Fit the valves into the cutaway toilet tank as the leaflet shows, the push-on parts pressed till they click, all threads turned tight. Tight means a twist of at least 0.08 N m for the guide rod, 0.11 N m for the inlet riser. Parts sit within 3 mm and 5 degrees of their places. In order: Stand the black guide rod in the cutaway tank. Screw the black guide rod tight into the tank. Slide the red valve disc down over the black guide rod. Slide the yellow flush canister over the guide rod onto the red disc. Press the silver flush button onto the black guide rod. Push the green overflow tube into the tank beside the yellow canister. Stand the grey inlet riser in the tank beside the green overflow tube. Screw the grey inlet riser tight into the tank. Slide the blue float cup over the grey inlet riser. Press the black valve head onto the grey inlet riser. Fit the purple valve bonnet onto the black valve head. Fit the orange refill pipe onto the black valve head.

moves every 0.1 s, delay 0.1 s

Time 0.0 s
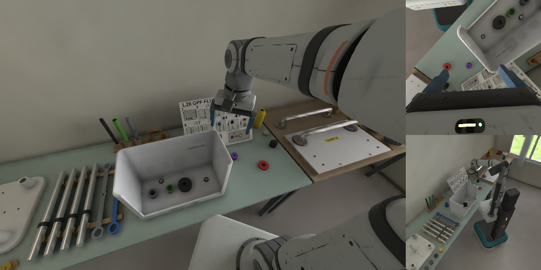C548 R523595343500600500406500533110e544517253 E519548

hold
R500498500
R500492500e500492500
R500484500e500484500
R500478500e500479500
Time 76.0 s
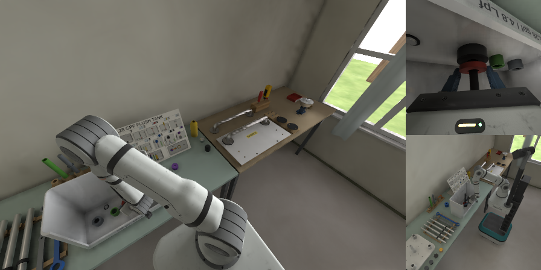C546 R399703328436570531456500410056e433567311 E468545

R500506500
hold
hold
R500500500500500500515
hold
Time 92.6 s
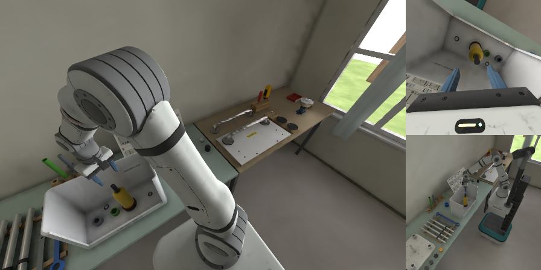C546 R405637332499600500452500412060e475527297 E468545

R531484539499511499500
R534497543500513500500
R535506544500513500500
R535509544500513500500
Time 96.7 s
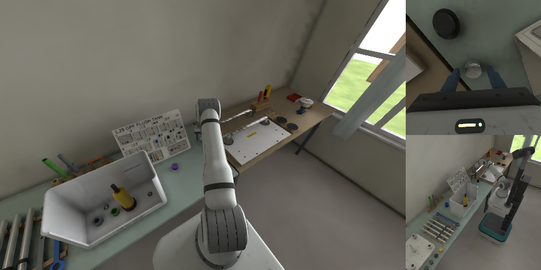C546 R500713446500600500400500492060e505594376 E468545

R500503500
hold
R500500500500501500460
R500500500500501500460
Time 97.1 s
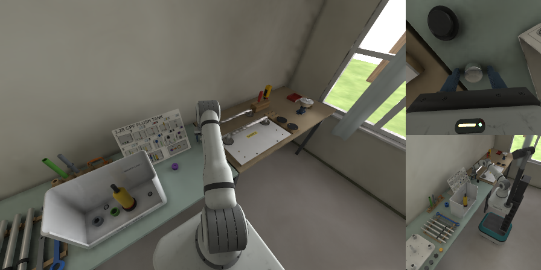C546 R500715446500600500400500492060e505595376 E468545

R500500500500500500460
R500499500500500500460
R500499499500500500460
R500500499500500500462
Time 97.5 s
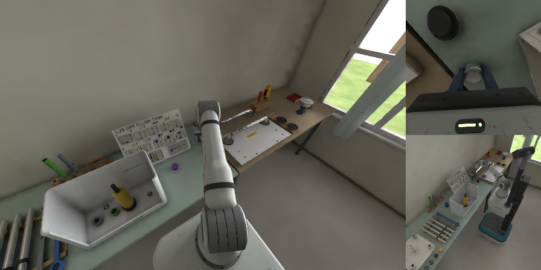C546 R500715446500600500400500493037e505595376 E468545

R500500500
hold
hold
hold
R500490499
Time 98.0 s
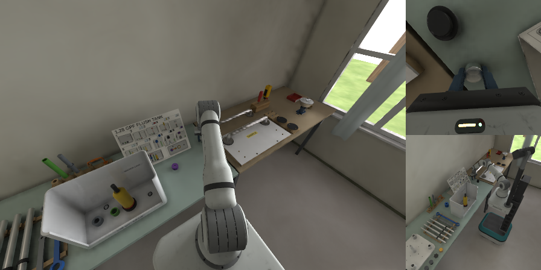C546 R500715446500600500400500493037e505595376 E468545

R500478499
R500463499
R498454497500499500500
R496448495
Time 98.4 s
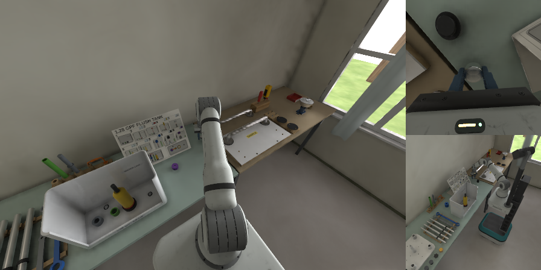C546 R500706446500600500400500493037e506588374 E468545

R494447491500499500500
R491447488500498500500
R488449484499497500500
R484452480499497500500
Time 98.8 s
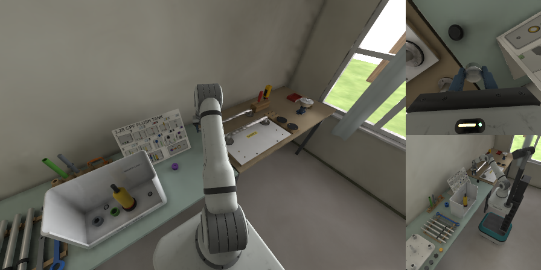C546 R497681442500600501401500490037e504567364 E468545

R481455477499497500500
R479458473500496500500
R476462469500494500500
R473466466499493500500
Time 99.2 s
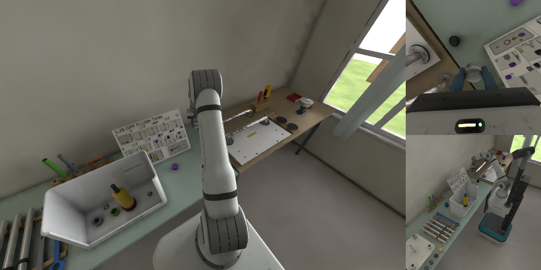C546 R490665434500600500401500485037e501555355 E468545

R471470464499493500500
R470475462499493500500
R469479460500492500500
R468483460500491500500
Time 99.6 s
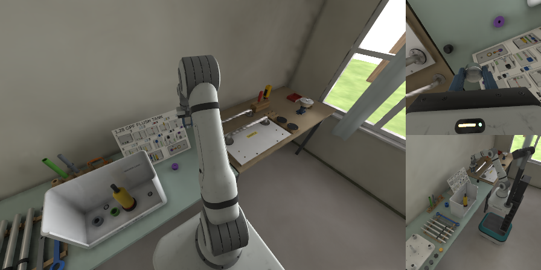C546 R476650417500600500403500474037e495540338 E468545

R467486459499491500500
R467488459499490500500
R467489458500490500500
R467489458500490501500
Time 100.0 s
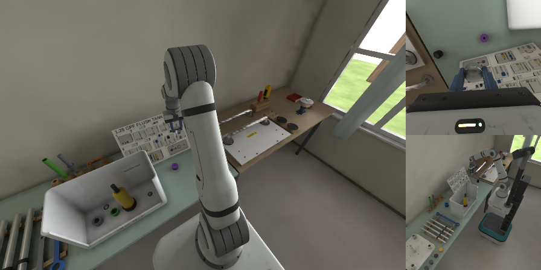C546 R461644399501600500408501460037e491532326 E468545

R467489458499489501500
R467489459499488500500
R466490458499488500500
R466490458500488500500
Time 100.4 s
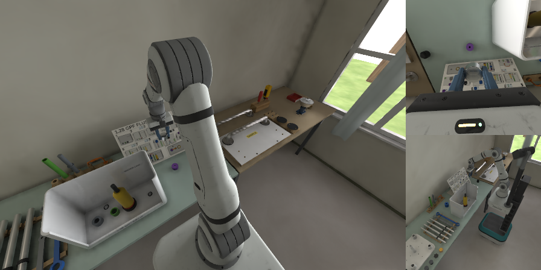C546 R448640384500600500415500448037e489529317 E468545

R467489458500488500500
R467489458499487500500
R467489459499487501500
R466489459499487501500
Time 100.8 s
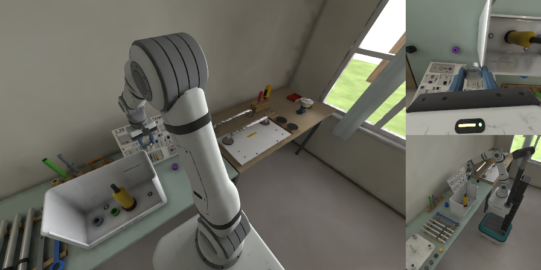C546 R434636366501600500426501433037e486526308 E468545

R467489459500487500500
R466489459500487500500
R466489459499487500500
R467491458499487500500
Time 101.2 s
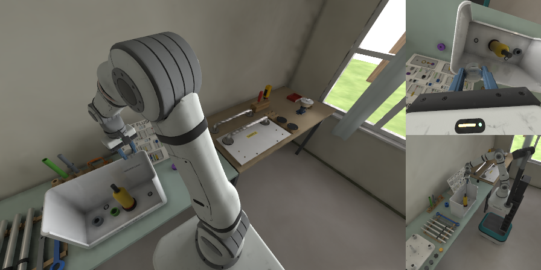C546 R419631349501600501440501420037e483525300 E468545

R467497459500488501500
R471511465500490501500
R478525473499492500500
R487530484499495500500
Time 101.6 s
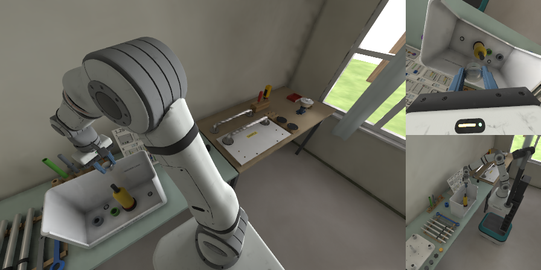C546 R405631332500600501455501411037e478526296 E468545

R495525493
R500513499
hold
hold
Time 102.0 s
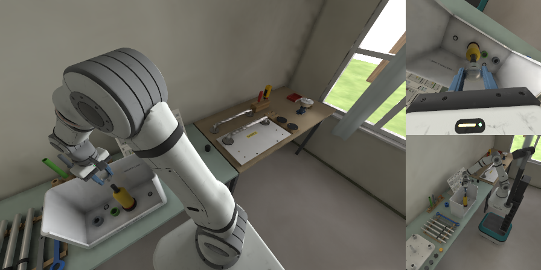C546 R401641328500600500459500409037e472528297 E468545

hold
R500508500
R499517500
R499524500
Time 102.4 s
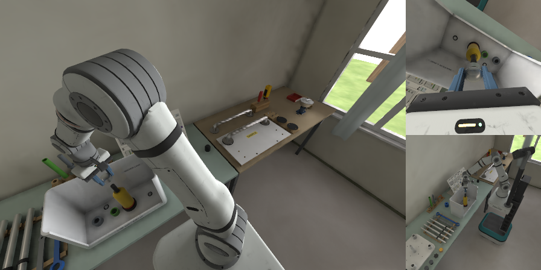C546 R401643328500600500459500409037e471529297 E468545

R499526500
R500522500
R500516500
R500511500
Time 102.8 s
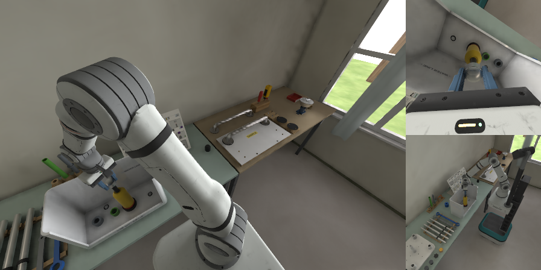C546 R401653328500600500459500409037e466532299 E468545

R500510499
R500509500
R500508500
R501507500
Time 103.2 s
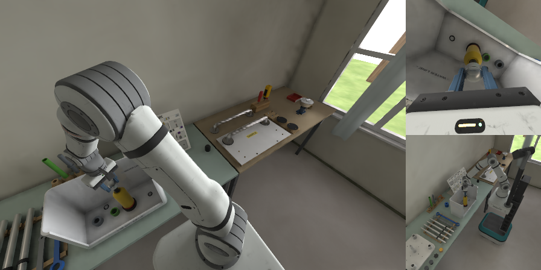C546 R401657328500600500459500409037e463534300 E468545

R501508500
R500511500
R500513500
R500513500
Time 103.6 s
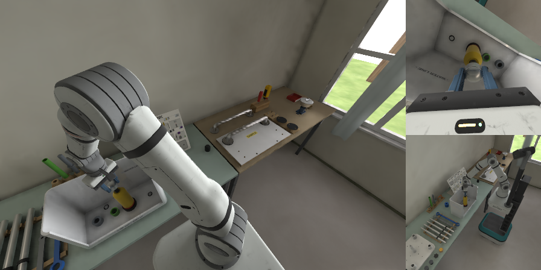C546 R400658328500600500459500409037e462534301 E468545

hold
hold
R500508500
R500503500
R500500500
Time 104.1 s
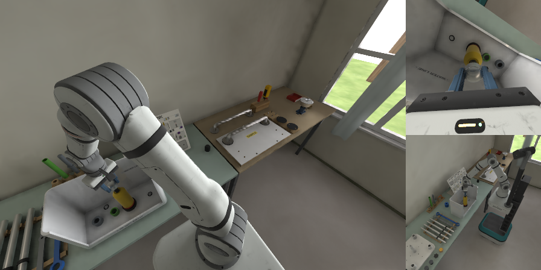C546 R400658328500600500459500409037e462534301 E468545

R500498500
R500497500
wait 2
R500498500500499500514
R500496500
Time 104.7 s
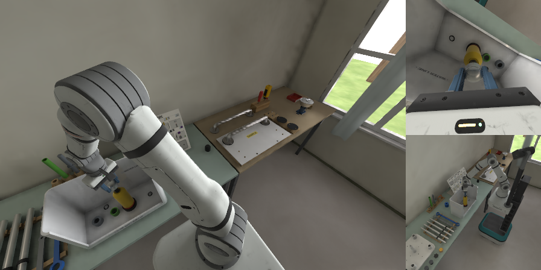C546 R401658328500600500459500409037e463534300 E468545

R500489500
R500481500500501500503
R498471505500503500500
R494464512500505500500
